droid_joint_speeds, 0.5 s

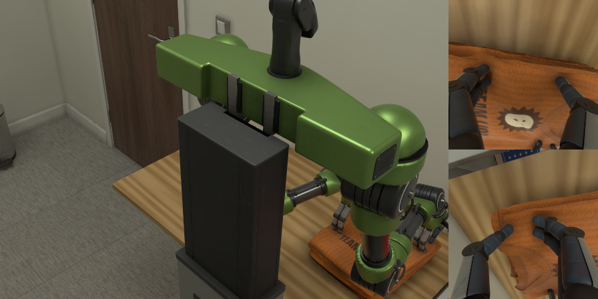R joints -9 12 85 -12 -59 -160, 605 -157 863, 0 1 -100, -99 14 0, 30, tips 0 -24 145, 12 23 147, -12 22 146. L joints -21 1 99 -15 -63 -156, 514 78 863, 0 0 -100, 100 0 0, 105, tips 0 62 145, 12 -61 146, -12 -60 146. Torso joints 695. Base. Camera -716 -625 2109, 56 60 -58, 73 -68 0

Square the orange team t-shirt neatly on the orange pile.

[0.01, 0.02, -0.03, 0.01, 0.01, -0.01, 0.76, 0.000, 0.000, 0.000, 0.000, 0.000, 0.000, 0.000, 0.002, 0.001, 0.00, 0.00, 0.00, 0.00, 0.00, 0.00, 0.19, 0.000, 0.000, 0.000, 0.000, 0.000, 0.000, 0.000, 0.000, 0.000, 0.000, 0.000, 0.000, 0.000]
